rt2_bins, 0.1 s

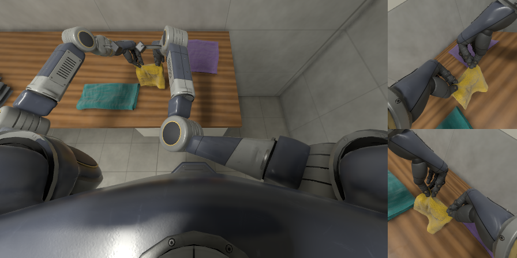R 605 167 960, 2 25 -97, 92 37 11, 0, tips 14 46 124, 22 50 126, 4 59 126, -12 59 120, -28 49 109. L 605 252 961, 2 -24 -97, -92 38 -12, 1, tips 14 -36 124, 21 -51 126, 4 -54 125, -12 -48 121, -27 -49 109. Base. Head 0 69. Camera 91 2 1445, 36 0 -93, 0 -100 0

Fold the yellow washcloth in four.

0 119 127 129 127 130 128 255 128 128 128 128 128 128 128 128 128 128 128 128 128 128 128 118 128 129 128 130 128 255 128 128 128 128 128 128 128 128 128 128 128 128 128 128 128 128 128 128 128 128
